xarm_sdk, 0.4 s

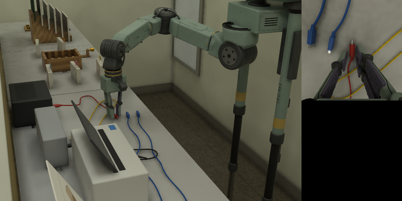R 685 -91 20, 0 0 -100, 98 21 0, 20. Base. Camera 1047 1262 666, -32 -86 -39, -94 35 1
arm.set_servo_cartesian([685.0, -91.2, 20.1, -179.9, -0.2, 102.2])
arm.set_gripper_position(142)
base.move(0.0, 0.0, 0.0)

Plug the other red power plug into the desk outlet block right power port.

arm.set_servo_cartesian([685.0, -91.1, 20.0, -180.0, -0.2, 102.2])
arm.set_gripper_position(1)
base.move(0.1, 0.0, 0.0)
